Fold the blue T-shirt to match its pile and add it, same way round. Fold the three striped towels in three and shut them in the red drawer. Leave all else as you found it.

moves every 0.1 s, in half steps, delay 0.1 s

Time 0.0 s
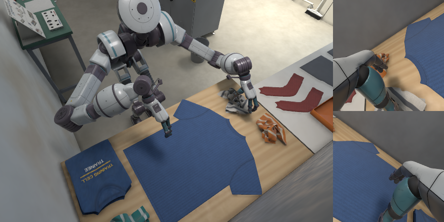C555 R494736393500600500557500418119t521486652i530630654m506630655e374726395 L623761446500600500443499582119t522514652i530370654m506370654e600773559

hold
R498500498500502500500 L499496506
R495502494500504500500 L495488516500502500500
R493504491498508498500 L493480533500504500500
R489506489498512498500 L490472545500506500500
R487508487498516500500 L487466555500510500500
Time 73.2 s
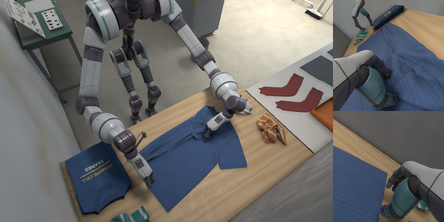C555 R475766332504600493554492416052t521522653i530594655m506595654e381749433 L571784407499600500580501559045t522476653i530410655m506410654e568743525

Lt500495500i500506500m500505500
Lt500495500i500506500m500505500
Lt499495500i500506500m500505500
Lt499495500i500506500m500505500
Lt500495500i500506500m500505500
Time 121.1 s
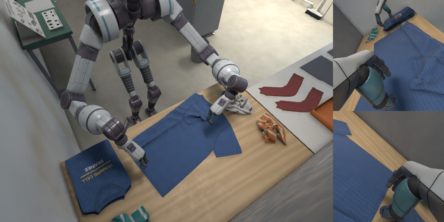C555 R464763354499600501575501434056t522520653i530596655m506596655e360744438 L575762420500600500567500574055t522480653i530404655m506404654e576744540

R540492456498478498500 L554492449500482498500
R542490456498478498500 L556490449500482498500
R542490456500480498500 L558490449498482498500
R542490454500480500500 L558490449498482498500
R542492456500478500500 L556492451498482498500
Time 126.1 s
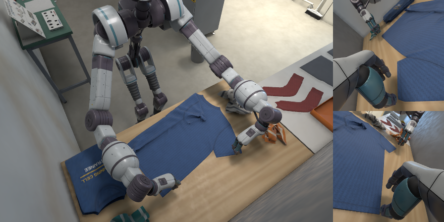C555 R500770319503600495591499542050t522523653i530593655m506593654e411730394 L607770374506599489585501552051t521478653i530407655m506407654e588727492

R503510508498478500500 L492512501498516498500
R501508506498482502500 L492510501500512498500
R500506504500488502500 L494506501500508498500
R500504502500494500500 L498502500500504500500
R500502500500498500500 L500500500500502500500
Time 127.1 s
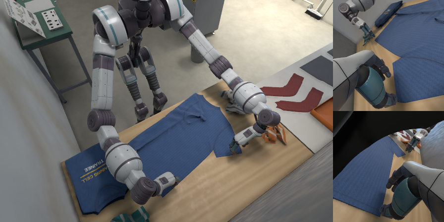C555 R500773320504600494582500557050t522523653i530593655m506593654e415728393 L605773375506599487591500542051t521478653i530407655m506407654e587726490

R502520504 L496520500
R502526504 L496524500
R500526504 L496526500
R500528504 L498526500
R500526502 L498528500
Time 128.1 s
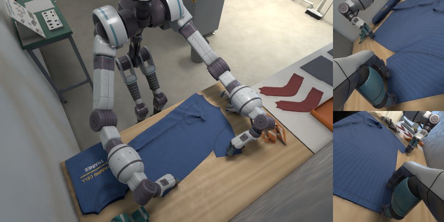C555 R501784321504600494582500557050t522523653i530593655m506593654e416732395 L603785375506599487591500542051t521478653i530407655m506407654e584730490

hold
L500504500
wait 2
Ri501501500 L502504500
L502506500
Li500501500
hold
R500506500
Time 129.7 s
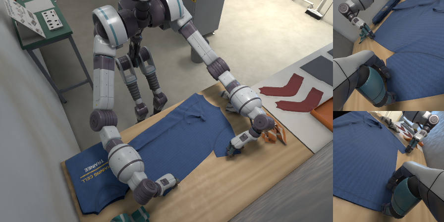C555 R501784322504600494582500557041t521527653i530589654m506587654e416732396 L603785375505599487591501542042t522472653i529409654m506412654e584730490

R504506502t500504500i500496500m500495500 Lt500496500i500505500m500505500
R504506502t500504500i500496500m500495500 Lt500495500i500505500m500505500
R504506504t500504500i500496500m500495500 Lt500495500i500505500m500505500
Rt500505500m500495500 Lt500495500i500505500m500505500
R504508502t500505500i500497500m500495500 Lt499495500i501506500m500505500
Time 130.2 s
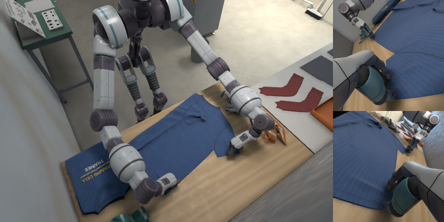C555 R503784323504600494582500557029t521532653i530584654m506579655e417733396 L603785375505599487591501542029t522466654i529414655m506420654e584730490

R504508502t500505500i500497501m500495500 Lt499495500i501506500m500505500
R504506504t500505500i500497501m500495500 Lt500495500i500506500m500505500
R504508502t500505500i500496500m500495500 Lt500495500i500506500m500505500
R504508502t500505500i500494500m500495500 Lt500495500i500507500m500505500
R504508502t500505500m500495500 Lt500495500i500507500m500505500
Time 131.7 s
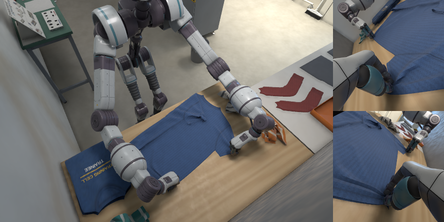C555 R505784324504600494582500557000t522547654i530567654m505562655e417733396 L603785375506599487591500542000t521450654i530432656m506439655e584730490

hold
hold
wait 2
R500502500 L500504502
R498498502 L500498502
R498490502 L500488502i497521491
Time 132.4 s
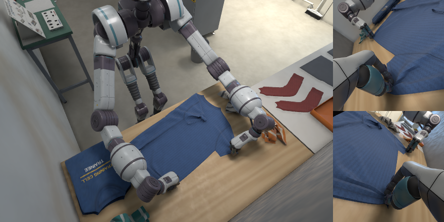C555 R505784324504600494582500557000t521549653i529568655m504560654e417733396 L603785375506599487591500542000t522448654i532433655m505441654e584730490

R496482504 L498480504
R495474507 L496472504t503476491i498518493m502506497
R493474509 L497472506t503485495i500514495m501500500
R495476507 L498472504t503488496i500513496
R496480504 L498476504
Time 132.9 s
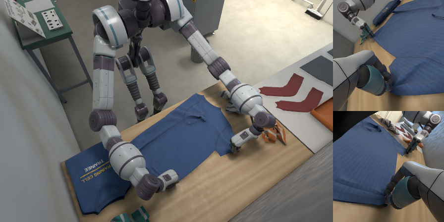C555 R504780325504600494582500557000t521549653i529568655m505558653e415733396 L603780376506599487591500542000t520446653i530431656m506444653e585730492

R498484504 L496482502t502487495i499513495
R498488502 L498488502
L498494500
hold
hold
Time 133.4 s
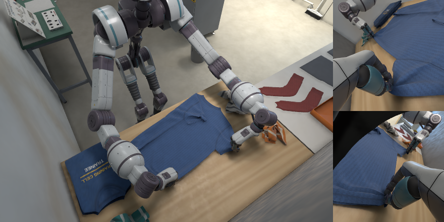C555 R503775327504600494582500557000t521549653i529568655m505558653e413733396 L602774377506599487591500542000t521446653i530431656m506442653e586730493

hold
hold
R500500502
hold
hold
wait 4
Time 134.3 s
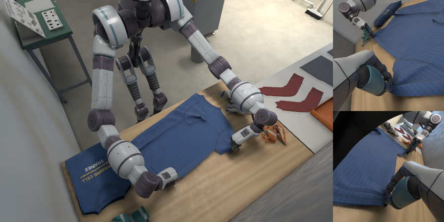C555 R503775327504600494582500557000t521549653i529568655m505558653e413733396 L602775376506599487591500542000t521446653i530431656m506442653e586730493

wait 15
R498498500 L498492504
R496494502498500498500 L493480509
R494490505 L489468513498498500500
R493488509496498498500 L484460518
R491486511496498496500 L480454522498498498500t502486495i499514495
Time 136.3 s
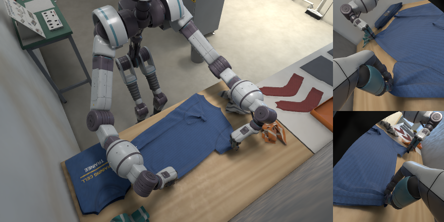C555 R502774327505600493582500557000t521549653i529568655m505558653e412733396 L601770378506599487590500543000t521446653i530431656m506442653e587731495

R489486511496498496500 L476452524498498498500t502483494i499516494m500503498
R487486513496498496500 L473454531498496500500t502480492i499518493m500504498e515512537
R487484513496498496500 L473454533498496500500t503478491i498519492m500504497
R485486515496498496500 L469458535496496500500t503476489i498520491m501505497
R485486515493498495500 L467462537496496498500t504473488i498521491m501506497
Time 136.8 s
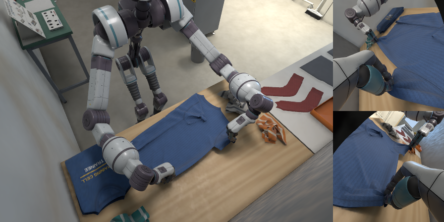C555 R499770330508599489581500558000t521549653i529568655m505558653e405735398 L594757386509598484589499545000t521445653i530433655m505443653e590734504

R486486517493498495500e463502509 L467464539496494498500m501506497
R484486518496498496500 L467464539496494498500t505474488
R484486518496498496500 L464468542496494498500
R482490520493498495500 L464474544496494498500
R482492522493498495500 L462480544496494500500
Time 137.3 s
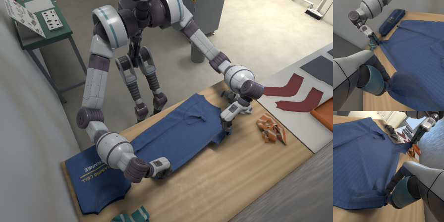C555 R495766335512598483580500560000t521552653i529569655m506555651e396736401 L585748396512597480586499550000t519445653i525432655m505442653e592739515

R482494522493496495500 L460484546496494498500
R480498522495496494500m501497498 L458494548496492498500
R480500522495498494500 L458500548494492497500
R480502522493498495500 L458504548494492497500
R480502522494498497500 L458502548494492497500e486528549
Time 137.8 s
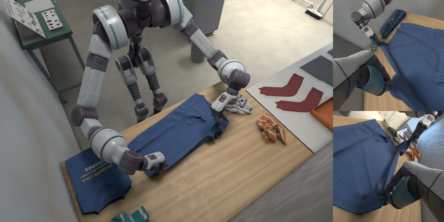C555 R491765341518596478579500561000t521552653i529569655m506555652e386738406 L575745409517596476583499556000t519445653i526432655m505442653e591745528

R480504522496498496500 L458504548494492497500e484528548
R482504522495498494500 L456506548496492496500
R482506522493498495500 L456506548496492496500
R480504524493496495500 L458504546494490497500
R480508524493496495500 L458508548493490495500
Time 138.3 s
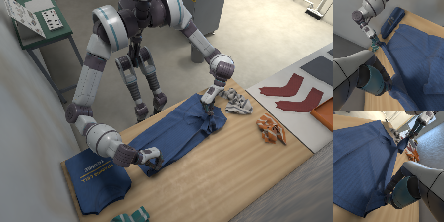C555 R486766346522593472578500563000t521552653i529569655m506555652e377740412 L564746421522593472578500563000t519445653i526432655m505442653e588752541

R480510522493498495500 L458514548493492495500
R482510520493498495500 L460522544493492495500e475526553
R482512520493496495500 L464530542495492494500e469528553
R484516520493498495500 L465536539495492494500
R484516518493498495500 L467540537493492495500
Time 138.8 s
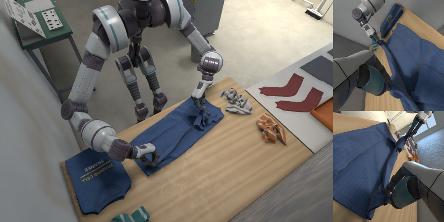C555 R481768352528590467576500565000t521552653i529569655m506555652e368742419 L554751433530590469572500569000t519445653i526432655m505442653e582758555

R484520518495498494500 L467546537493492495500t505476490i503520492m501506497
R485518515493498495500 L469544535493492493500t504483493i503516494m501503498
R485522515493498495500 L469546533493492493500t503487495i502513495m501502499
R483522516493498495500 L471548531493492493500t502486495i500513495
R486524517491498493500 L471550531493492493500t502483493i500515494m501504498
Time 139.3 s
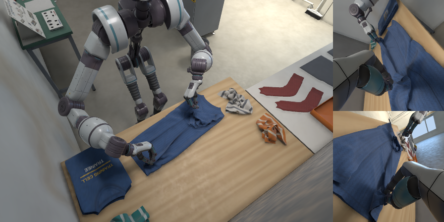C555 R477773356533587463575500566000t521552653i529569655m506555652e361744426 L546763442537587467567500575000t521445653i529433655m506442653e573764572

R485526515491498493500 L475552528493492491500t502480492i500517493
R487524513493498493500 L478550524493494493500t500504500i500503499m500494501
R489522511493498495500 L482546518493494493500t500504501
R493518507494498497500 L487536513495496494500e459512536
R494514505 L491526509498498496500t501489496i499511496m500501499e468508525
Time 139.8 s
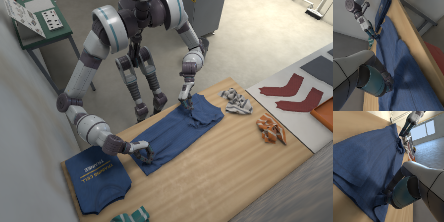C555 R474779359539582458574500568000t521552653i529569655m506555652e355746435 L541775448545582464562500579000t521448653i530433655m506438654e562767587

R496508502 L494514505t501492497i500507497m500501499e485502513
Lt501496499i500504499m499500500e496500504
R502502500500500500500 Lt501499499i500502499m500499500
R502500500
L500500500t501499499
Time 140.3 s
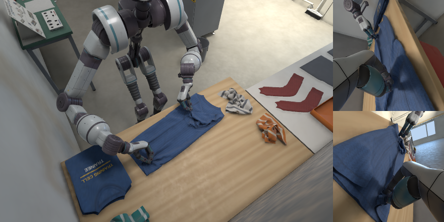C555 R474780360539581457574500568000t521552653i529569655m506555652e354747436 L540777449546581464561500579000t521448653i530434655m506436654e557768590

Lt501497499i500503499m500501500
R500500498502500500500
R501500494504502504500
R505500487507502507500
R506502483511502509500
R508500479513502511500
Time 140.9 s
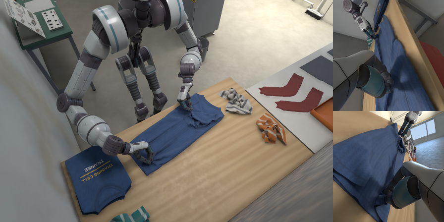C555 R474780359537583459574500567000t521552653i529569655m506555652e355746434 L540778449546581464561500579000t521448652i530434655m506437654e557768590

R508500479513504511500
R506498479511504511500 Lt500498499
R505500486509502509500
R503500490
R502502496502500502500
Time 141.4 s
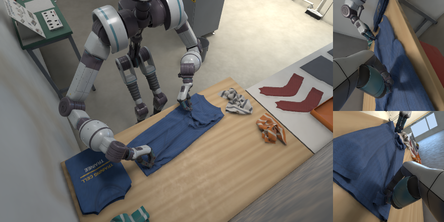C555 R475781354529590467576500565000t521552653i529569655m506555652e362744425 L540778449546581464561500579000t521449652i530434655m506437654e557768590

hold
hold
R500500500
Rt503522491i500484493m500500499 Lt501500500i500499500m500497500
Rt502502498i501500498m499512503 Lt500512501i500488501m500492500
Rt501482501i501518500m499533506 Lt500525501i501476501m500477503
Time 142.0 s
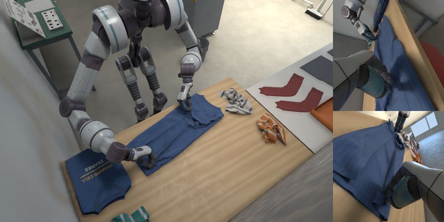C555 R476781354528591468576500565000t521552653i529569655m506556651e363744425 L540778449546581464561500579000t521449652i530434655m506436654e557768590

Rt501474501i501524500m499533503 Lt500528501i500471501m500476501
Rt500471501i500523500m501523500 Lt500519500i500483500m500484500
Rt499484500i500513499m501511498 Li499493499m500489499
Ri500504500 Lt500502500i500500499
Ri500500501m500502500 Lt501500500i500501499m500496500
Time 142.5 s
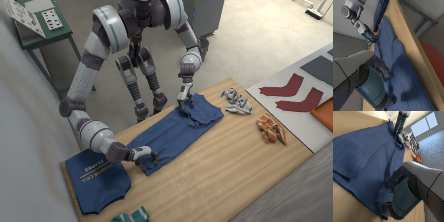C555 R476781354528591468576500565050t522523653i530595654m506592654e363744425 L540778449546581464561500579050t521478653i530406655m506409655e557768590

Ri500498500
Ri500498500
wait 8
L500496500500498502500
L500492502502496504500
R498498500 L500484502507492507500
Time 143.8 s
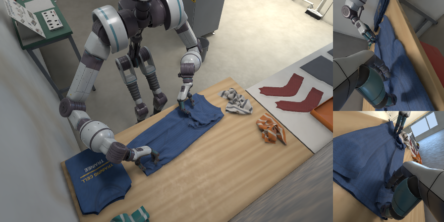C555 R476781354528591468576500565051t521522653i530593655m506593655e363744425 L540777449546582465561500580050t521478653i530407655m506407655e557768590

R496494500 L502476502509490513500
R494492501 L504470500512488517500
R494492501 L506468499512486519500
R494490503502504502500 L508466497512482519500
R494486503506508503500 L512464495510480517500
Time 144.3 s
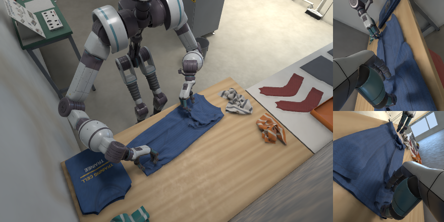C555 R474779354527591468576500565051t521522653i530593655m506593655e362743425 L540771450537590477552501586050t521478653i530407655m506407655e557771582

R492482503509510505500 L517460488507478515500
R492480501509512507500 L521460484507478515500
R494480501509512507500 L524462480507478513500
R494478503509512505500 L526466478505480514500
R494476503511512505500 L528468475505478514500
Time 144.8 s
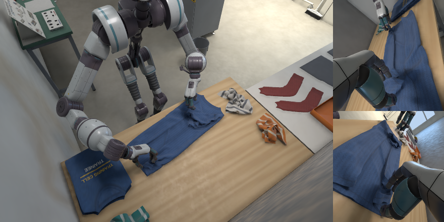C555 R472774354519594472582500557051t521522653i530593655m506593655e361741423 L545761447527596489534501594050t521478653i530407655m506407655e557774567

R494474503511512505500 L530474475505478516500
R496474502511512505500 L530482473505480516500
R498474502511516505500 L528492473505480512500
R502472502513520505500 L526496476503482510500e489506463
R502472504514522505500 L524498478501484510500
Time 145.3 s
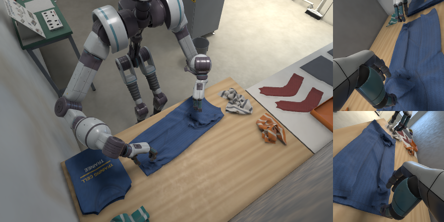C555 R471767355511597479589499545051t521522653i530593655m506593655e360738420 L552756441515599498516500599050t521478653i530407655m506407655e556774553

R505472506514524505500 L524498476499486510500
R507472505514524505500 L526498476499486508500
R509472505514524505500 L526500474501486508500
R509470505514524505500 L526500474501486508500
R511470505512522503500 L524500474501486508500
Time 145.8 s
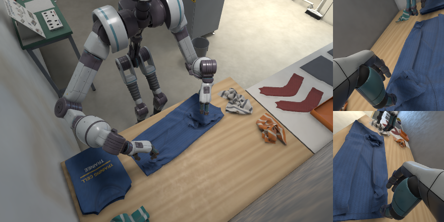C555 R472760357504600491597499525051t521522653i530593655m506593655e361736418 L558756434506600500503500600050t521478653i530407655m506407655e554775545

R511472505510520503500 L522500476499486508500
R509478505510518503500 L518500480499488506500
R507484505508514501500 L513500487500492504500
R506490503504508502500 L509498491500496502500
hold
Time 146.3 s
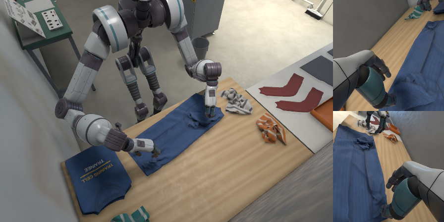C555 R474754359500600499600500509051t521522653i530593655m506593655e363735416 L562756429500600500492500600050t521478653i530407655m506407655e553775539

R500498500
hold
hold
L496502502500504500500t500503500i500496500m500497500
L492502505500510500500t500504500m500496500
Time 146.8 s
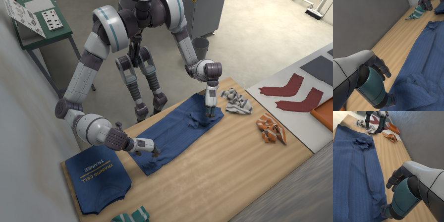C555 R474754359500600500600500508051t521522653i530593655m506593655e363735415 L563756429500600500493500600051t521478653i530407655m506407655e554775539

L491502507500516500500
L487502509500520500500
L485504511500524500500
L483506512500526502500
L481508512500526502500e505498510
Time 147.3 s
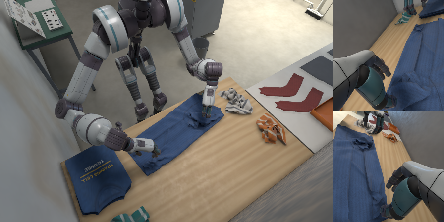C555 R474754359500600500600500508051t521522653i530593655m506593655e363735415 L559757431501600500510500599058t521481653i530403655m506403655e556774541

L481510512500528500500e505498510
L481510512500528500500e507498509
L483512512502528502500
L481514512502526502500
L481514512500526500500
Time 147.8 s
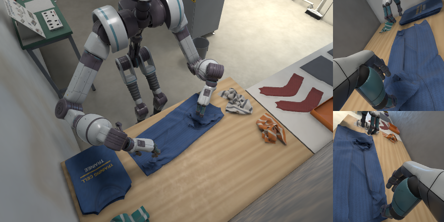C555 R474754359500600500600500508051t521522653i530593655m506593655e363735415 L554759434500600500535500594058t521481653i530403655m506403655e558773544

L481518512500528500500
L483518510500528502500
L483520510500528502500
L481520510500528500500
L481524510502526500500
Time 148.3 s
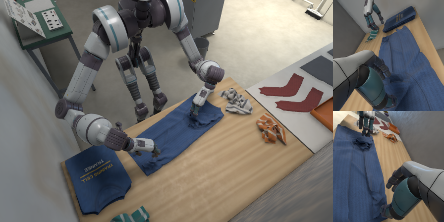C555 R474754359500600500600500508051t521522653i530593655m506593655e363735415 L549764437500600499557500582058t521481653i530403655m506403655e561772547

L483528510502526502500e500500504
L483534508500526502500e497502506
L484538505500522500500e497502510
L488534505500516500500e499500508
L490524505500512500500e499500506
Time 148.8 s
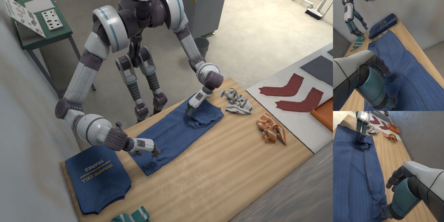C555 R474754359500600500600500508051t521522653i530593655m506593655e363735415 L545773439500600500574500567058t521481653i530403655m506403655e561772549

L496512502500508500500
L500504500
hold
hold
L500504500
L500508500
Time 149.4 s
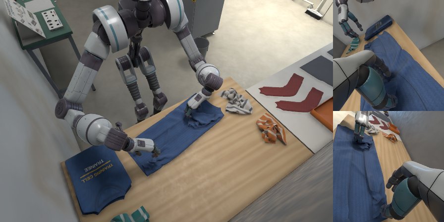C555 R474754359500600500600500508051t521522653i530593655m506593655e363735415 L544775440500600500577500563058t521481653i530403655m506403655e561772550

L500512500
L500514500
L500516500
L500518500
L500518500
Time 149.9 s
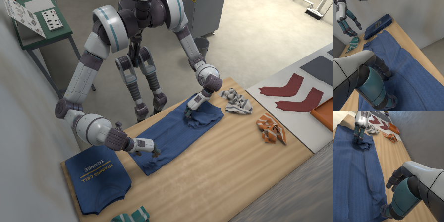C555 R474754359500600500600500508051t521522653i530593655m506593655e363735415 L544778440500600500577500563058t521481653i530403655m506403655e561772552

L500518500
L500514500
L500510500
hold
hold
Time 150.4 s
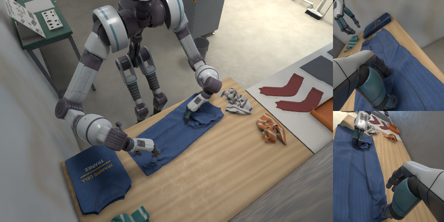C555 R474754359500600500600500508051t521522653i530593655m506593655e363735415 L544782440500600500577500563058t521481653i530403655m506403655e560773553

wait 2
Lt500495500i500503500m500504500
Lt500493500i500505500m500505500
Lm500506500
Lt500495500i500505500m500506500
Lt500496500i500505500m500506500
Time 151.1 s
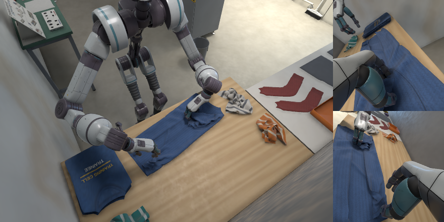C555 R474754359500600500600500508051t521522653i530593655m506593655e363735415 L544782440500600500577500563047t521475653i530408655m506408655e560773553

Lt500496500i500505500m500506500
Lt500496500i500505500m500506500
Lt500496500i500505500m500506500
Lt500496500i500505500m500506500
Lt500495500i500505500m500506500
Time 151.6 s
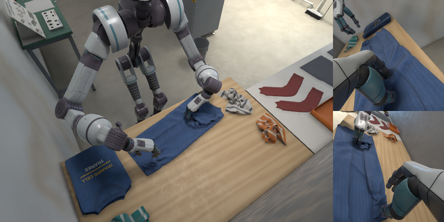C555 R474754359500600500600500508051t521522653i530593655m506593655e363735415 L544782440500600500577500563032t522469653i530416655m506418655e560773553

Lt500495500i500505500m500506500
Lt500495500i500505500m500506500
Lt500495500i500505500m500506500
Lt500495500i500505500m500506500
Lt499495500i500505500m500506500
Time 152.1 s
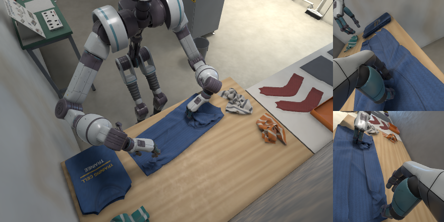C555 R474754359500600500600500508051t521522653i530593655m506593655e363735415 L544782440500600500577500563017t522462653i530423655m506427655e560773553

Lt499495500i500505500m500506500
Lt500495500i500506500m500506499
Lt500494500i500506500m500507499
Lt500494500i500506500m500506500
Lt500494500i500507500m500505500
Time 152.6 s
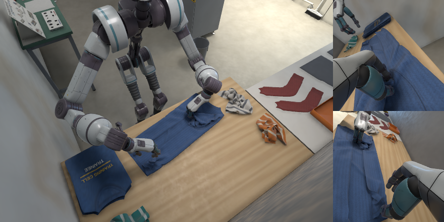C555 R474754359500600500600500508051t521522653i530593655m506593655e363735415 L544782440500600500577500563002t521456654i530431655m506435655e560773553

Lt500492499i500507499
Lt500490497i499507497m500505497
Lt502478493i499514495m501508496
Lt503468488i499518492m501511494
Lt504464486i499520491m501512494
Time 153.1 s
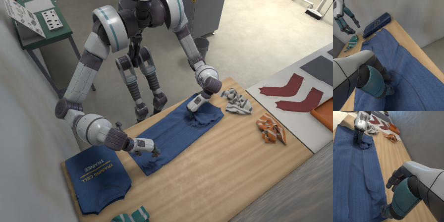C555 R474754359500600500600500508051t521522653i530593655m506593655e363735415 L544782440500600500577500563000t521456655i530437655m506438655e560773553

hold
Lm502509495
Lt506465486
hold
hold
